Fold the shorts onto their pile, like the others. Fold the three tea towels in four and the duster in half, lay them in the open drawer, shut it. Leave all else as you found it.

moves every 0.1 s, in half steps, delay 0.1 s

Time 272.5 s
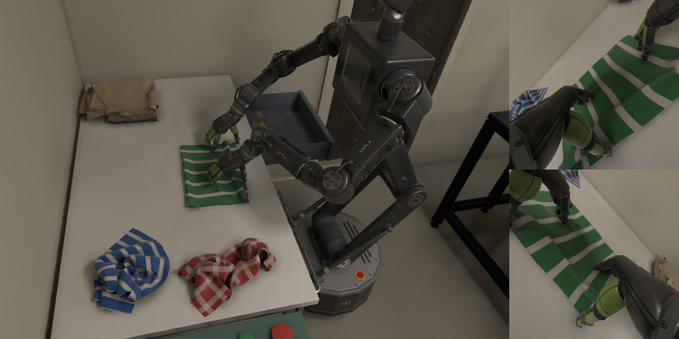C541 R485733552499600500413499452096t515489623i521600626m504603625r487605622l472603603e542685632 L492733506499600500600501505096t515509623i521394624m504393625r487393622l472396602e568682449

Ri500505498
Ri500506498
Ri500503499m501496501
Ri500502499
hold
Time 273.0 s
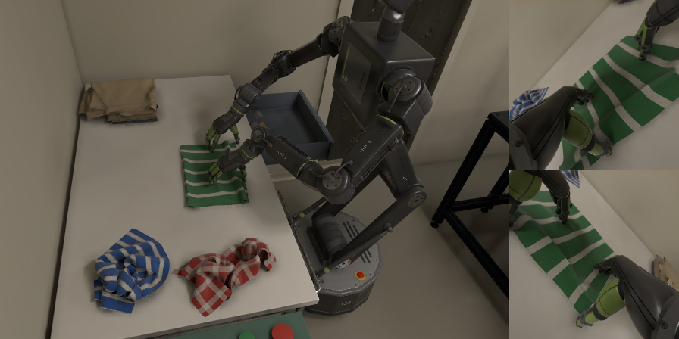C541 R485733552499600500413499452096t515489623i521604625m504603625r487605622l472603603e542685632 L492733506499600500600501505096t516509623i521394624m504394625r487393622l472396602e568682449

Rm500497501 Lt500499500
Lm501506501
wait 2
Ri501505499m500497501
Ri501505498 Lm500505502
hold
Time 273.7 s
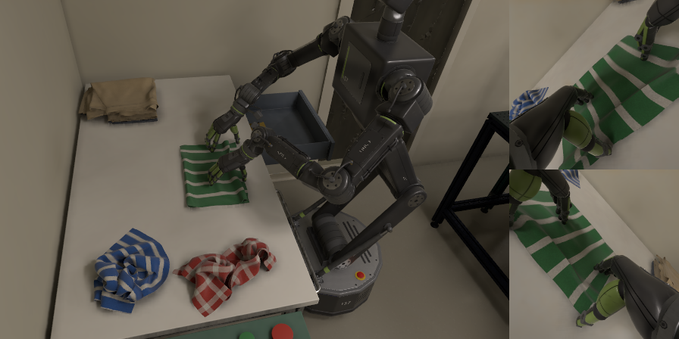C541 R485733552499600500412499452096t515489623i521603625m504604625r487605622l472603603e542685632 L492733505499600500600501505096t516508623i521394624m504394625r487393622l472396602e568682449

Ri500501500
Rm500497501 Lm500504501
hold
Rm500498501
hold
Ri500499500
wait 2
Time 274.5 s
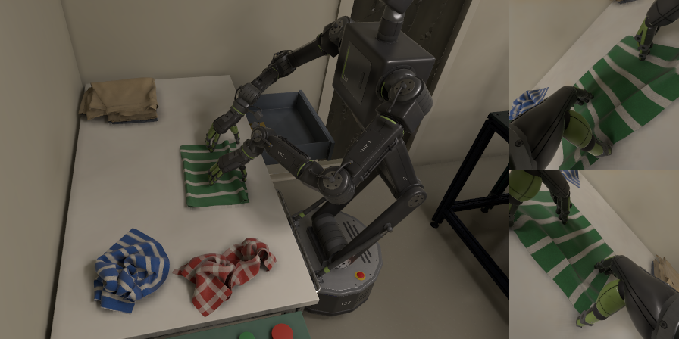C541 R485733552499600500412499452096t515489623i521604625m504604626r487605622l472603603e542685632 L492733506499600500600501505096t516508623i521394624m504394626r487393622l472396602e568682449

hold
hold
Lm500503501
hold
hold
Rm501498500
hold
hold
Lm500503500
hold
Rm500498501
hold
hold
Rm500499501
hold
Lm500503502
hold
hold
Rm500498501
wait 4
Lm501503501
hold
Lt501500500
hold
Rm500499501
hold
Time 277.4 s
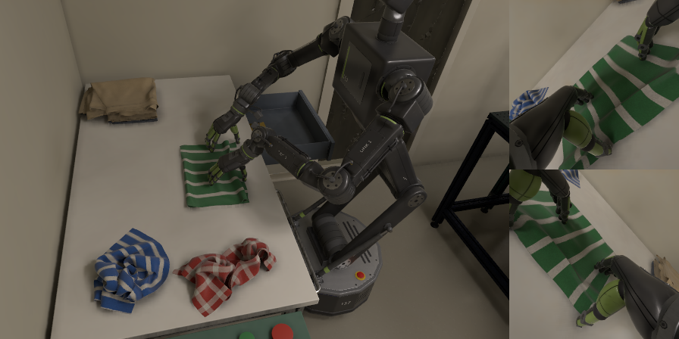C541 R485733552499600500412499452096t515489623i521604625m504604625r487605622l472603603e542685632 L492733505499600500600501506096t516508623i521394624m504394626r487393622l472396602e569682449

hold
R502490500 L504492501m500503500
R502474500t500501501m500498501r500499500 L504474503t500499500i500501500
R502456498m500498500 L502456502500502498500t499502501
R504448499500502500500t500503501i500498501m500498499r500497500l500499501 L504448501500504498500t499501501i500502501r500503500l500501501
R507452497500508500500 L505452497500510500500t499501501
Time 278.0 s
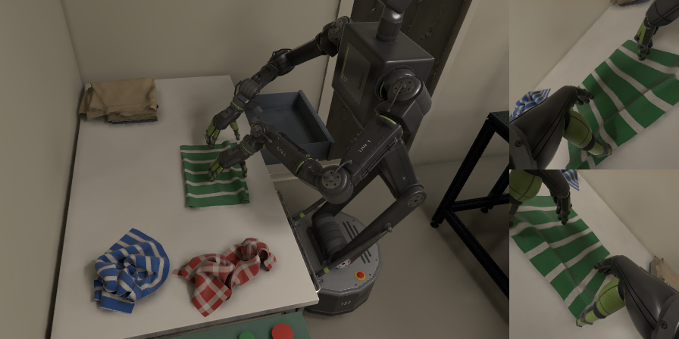C541 R485727552500600500412500452096t515490624i521604625m504602626r487604622l472603603e541684632 L492727506501600500600499505096t516509624i521395624m504397626r487393622l472396602e568681448

R507462493500510500500t500504501i500496501m500498500r500496500l500497501 L505462495500514500500t499497501i500504501m500502500r500504500l501503502
R510468485500510500500t500507502i500495501m500501500l500498501 L506468489500514500500
R513468482500512498500t500504500i500496500m500496500r500497500l500499500 L508470485502516500500t500496500i500504500m500504499r500504500
R517468478500512500500t500508502i500498501m500498500r500498500l500498501 L511472479500516500500t500492502i500504501m500501500l500502501
R520472475500510500500t500518502i499493502m500495500r500496500l500497502 L512470475500516500500t500497500i500504500m499504500r500504500l500502501
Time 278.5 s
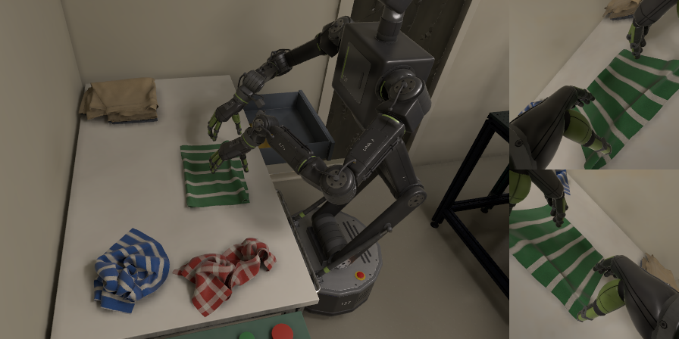C541 R487717549500600500408500461087t515497625i521598626m504600626r487599622l472600604e538683629 L494718503500600500600500491090t515506625i521400625m505400625r487399622l473400605e568676442

R525474467500510500500t500501500i500499500m500499500 L514472472500516500500t500493501i500505501r500503500
R528474464500512500500t500512500i500493500m500496500r500496500l501497502 L517476468500514498500t500483501i499510501m500506500r500505500l500503501e517474464
R530474460500512500500t500490498i500504498m500496500r500497500l501499501 L517476464500514498500t500499499i500502500m500504500
R533478456502510498500t500495498i500501499m500496500r500496500l501496502 L518476460500516500500i500501499m500505500r500505500l499503501
R538480451502510500500t500493498i500501499m500496500l500497501e484504441 L523480457500516500500t500506498i500499499l499500500
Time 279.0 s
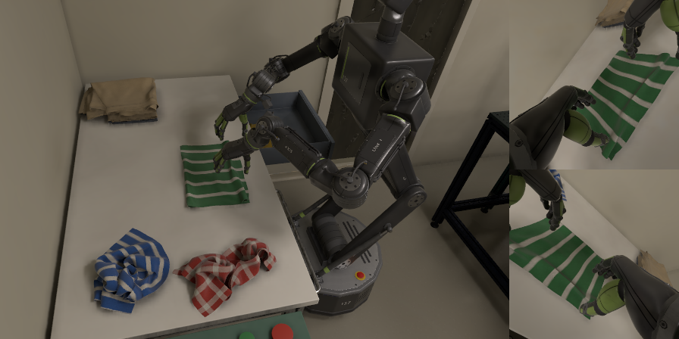C541 R494711540500600500404500471074t515505626i521594626m504594626r487594622l473596607e535686619 L498711494501600500597499477072t515494626i521409626m504405625r487405622l473407608e573669433

R540480447500512500500m500495500r500496500l500498501 L523480453500516500500t500495500i500502500m500503500r500504500l499500500
R543480444500512500500t500503500i500497500l500497501 L524480449500516500500t501476500i500511501m500507500
R545482440500510500500t500504500i500497500m500495500r500496500l500496501 L526484445500514498500t500496500i500504500m500505500r500504500l499501500
R550486437500510500500t500504500i500496500r500497500e496504421 L529486442500514498500
R553488431500510498500t500503500m500496500r500495500l500496501e483484421 L529486438500516500500t500504499m500502500r500505500l500502500
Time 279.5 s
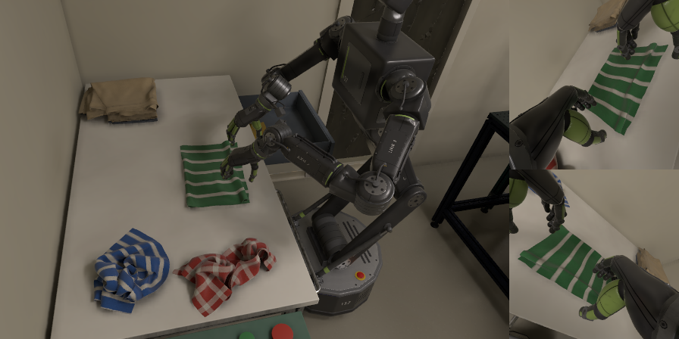C541 R506706524501600500402501481071t515503625i521592626m504588626r487589622l473590609e532688601 L504707480501600500593499463057t515486625i521415626m504413625r487411622l473412610e583663423

R555488427500510500500t500504500i500497500e473464421 L532488434500516500500t500502499i500502499m500502500l499499499
R557490426500512500500t500504500i500496500m500496500r500496500l500496500e474454417 L532490432500516500500t500498500m500504500r500505500l499500499
R560492422500512498500t500504500e481452410 L535492430500516500500i500504500l499499499
R560494420498510500500t500504500i500496500m500497500r500497500l500497500e487444407 L535494428500514498500t500495500i500501500m500501500r500503500l499500499
R550496435498508500500t500504500i500496500l500499500e495450424 L529496440500512498500t501485498i500506500m500503499l499499498
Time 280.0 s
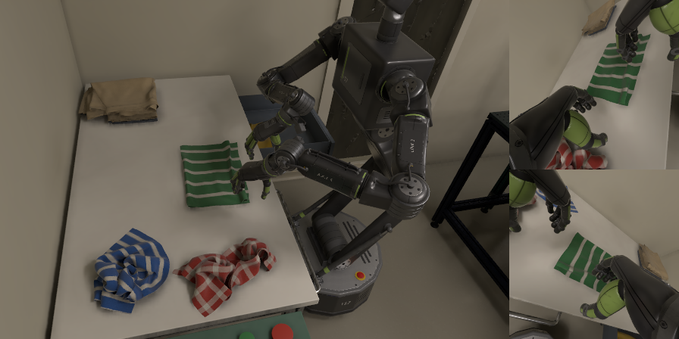C541 R521704502501600500400501492061t515509625i521586626m504583626r487584622l473585609e527679577 L513704461501600500586499449058t515490625i521416625m504416625r488417622l473418611e599655414

R535496455500506500500i500496500e502464444 L520496459500508500500t500496500i500503500m500502500l499498498
R519498479i500499500m500499500e503482468 L511498481498504500500t500489499i500509500m500506500
Rt500509499i500496499m500497499 Lt499508500i500499500m500501500
Rt500503500i500498500m500498500 Lt499506500
Rt500499500i500499500m500501500 Lm500498500
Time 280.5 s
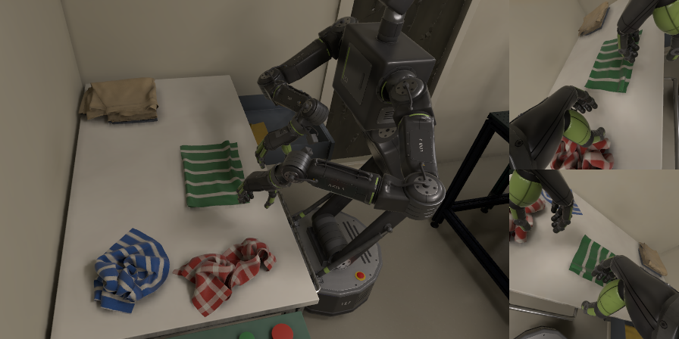C541 R528704493501600500400501496050t515515624i521581625m504580625r487582622l473584609e527671565 L516704452501600499583499445045t515482624i521422625m504420625r488418622l472416609e605652412

Rm500502500
Rm500501500 L502498500
hold
hold
hold
B500501498
